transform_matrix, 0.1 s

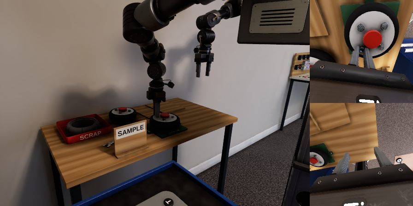R 440 -299 1067, 0 0 -100, -26 -96 0, 70. L 499 59 916, 0 0 -100, -85 52 0, 14. Base. Camera -46 770 1255, 59 -75 -30, -79 -62 1
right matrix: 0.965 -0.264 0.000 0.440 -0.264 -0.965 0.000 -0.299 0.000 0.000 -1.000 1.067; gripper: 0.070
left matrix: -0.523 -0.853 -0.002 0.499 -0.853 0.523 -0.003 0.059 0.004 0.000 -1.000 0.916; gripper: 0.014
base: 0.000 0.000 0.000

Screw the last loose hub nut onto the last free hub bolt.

right matrix: 0.965 -0.263 0.000 0.440 -0.263 -0.965 0.000 -0.300 0.000 0.000 -1.000 1.066
left matrix: -0.862 -0.508 -0.003 0.500 -0.508 0.862 -0.002 0.057 0.004 0.000 -1.000 0.915; gripper: 0.010
